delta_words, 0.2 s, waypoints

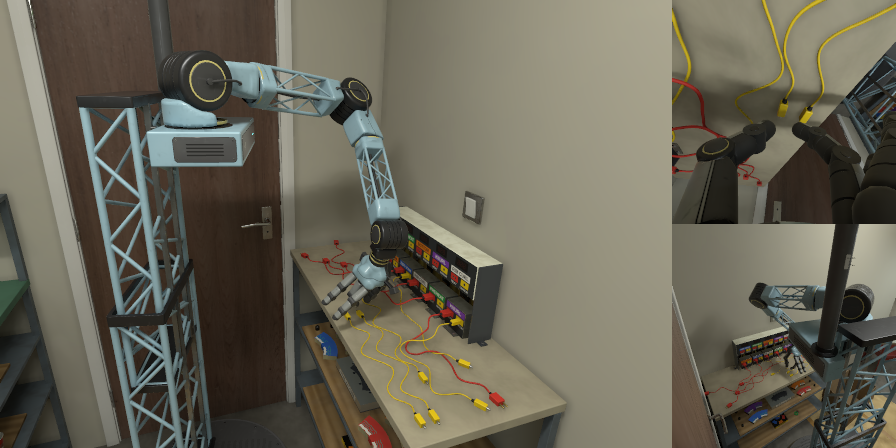R 95 670 1153, -21 93 31, -81 0 -58, 21, tips 0 -24 176, 30 124 157, 0 21 178, -30 125 157. Base. Camera 737, 1 34 94, 100 -2 0

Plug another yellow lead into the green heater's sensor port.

R down 3 open 1t500499500i500500500m500500500r500500500 B500500500
